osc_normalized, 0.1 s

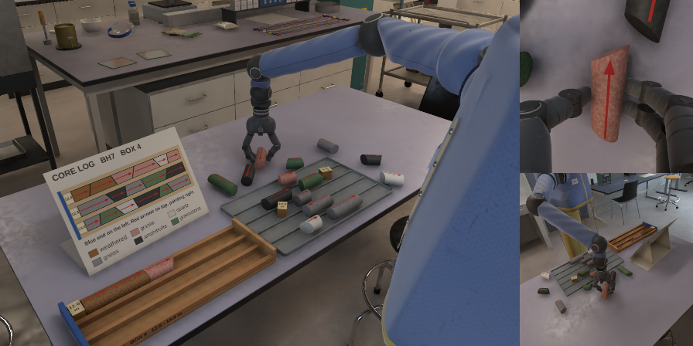R 842 -678 34, 0 -1 -100, 91 41 0, 36, tips 0 -29 176, 15 29 178, -15 29 178. Base. Camera 102 650 857, 42 -75 -51, -87 -49 0

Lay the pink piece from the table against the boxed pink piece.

[-0.003, 0.001, 0.096, 0.001, 0.001, 0.021, 0.73, 0.000, 0.000, 0.000, 0.000, 0.000, 0.000, 0.000, 0.000, 0.000, 0.000, 0.000, 0.000]
